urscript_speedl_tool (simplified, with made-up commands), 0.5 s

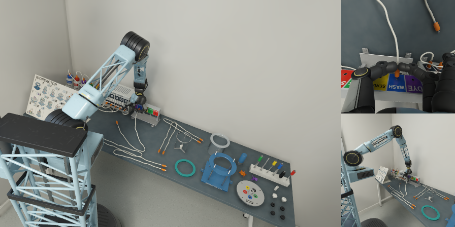R -63 1111 1355, 1 100 6, -96 0 29, 0, tips 0 -13 158, 30 115 164, 0 9 159, -30 117 164. Base. Camera 2015, 11 62 78, 98 -17 0

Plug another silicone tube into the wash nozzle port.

speedl(in_tool([-0.005, 0.005, -0.008, -0.01, -0.05, -0.07]), a=5)
rq_move(255)
set_thumb([0.000, 0.003, 0.000])
set_index([0.000, -0.010, 0.008])
set_middle([0.000, -0.007, -0.002])
set_ring([0.000, -0.009, 0.008])
set_base([-0.001, 0.000, 0.000])
